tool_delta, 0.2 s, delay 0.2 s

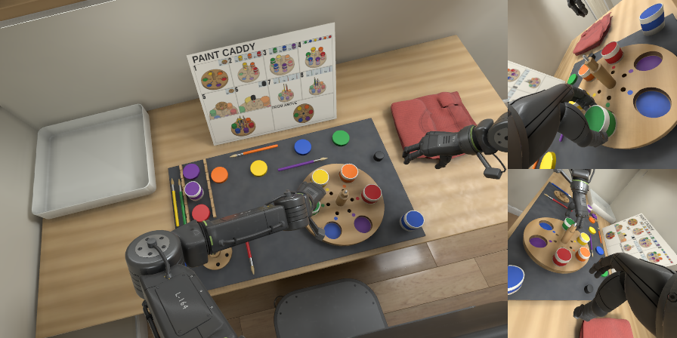R 363 742 322, 0 100 -1, -95 0 30, 62, tips 13 2 105, 20 76 106, 5 77 106, -8 34 56, -18 33 50. L 85 832 246, -3 100 0, -61 -2 -79, 41, tips 13 -11 104, 20 -64 105, 5 -65 105, -8 -35 47, -18 -35 43. Base. Camera 894, -8 91 40, 100 9 0

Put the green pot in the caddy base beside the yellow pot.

R520495507500500497504t500498500i500503500m500502500r500500499l499500499 L500500499500500500498t500500500i500499500r500500500l500500500 B500500500
